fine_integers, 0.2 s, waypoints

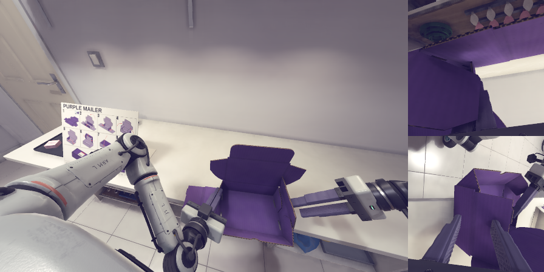R 460 -143 107, -15 69 -71, -15 69 70, 52. L 430 113 49, 93 -1 -36, 1 100 0, 2. Base. Head 26 38. Camera 147 38 550, 71 35 -62, 44 -90 0
46010,-14289,10673,3019,-28118,-11569,5222,42981,11338,4890,112,19372,-80,171,0,0,0,4543,6649

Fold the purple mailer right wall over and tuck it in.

45536,-12187,9967,2983,-28096,-11656,6222,42943,11173,4838,180,19324,-158,0,-3,-2,-2,4538,6648
